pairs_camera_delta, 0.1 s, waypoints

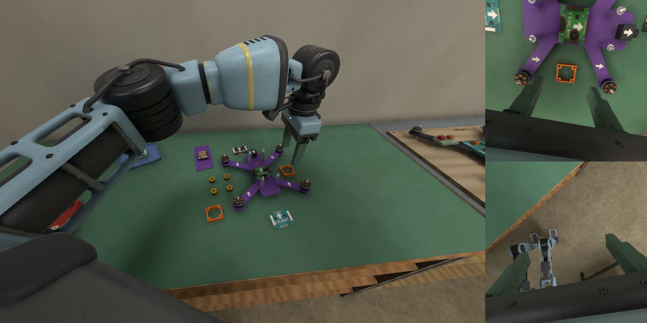R 394 111 134, 0 72 69, 95 22 -24, 110. L 135 -29 455, 0 73 68, -16 -68 72, 65. Base. Head 19 44. Camera 379, 0 -72 -69

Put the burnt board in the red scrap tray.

R: position x=+0 y=+0 z=+0 | L: position x=-39 y=-2 z=-15 rotation rx=+0.2 ry=+29.8 rz=+27.7 | base forward=+0 left=+0 turn_left=+0.0 | head pan=-0.7 tilt=+0.0
